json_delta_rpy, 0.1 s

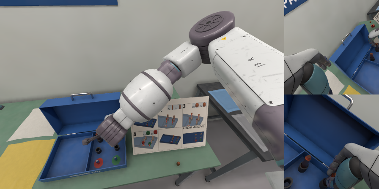R 531 87 90, 4 1 -100, 99 10 4, 7, tips 22 44 153, 30 68 154, 6 74 155. L 487 496 357, 1 1 -100, -90 44 -1, 119, tips 22 14 152, 30 -130 154, 6 -130 154. Base. Head -10 42. Camera 199 -15 649, 73 -13 -67, -17 -98 0

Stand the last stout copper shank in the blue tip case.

{"right": {"position": {"x": -0.4, "y": 0.1, "z": -1.9}, "grip": 0.00}}
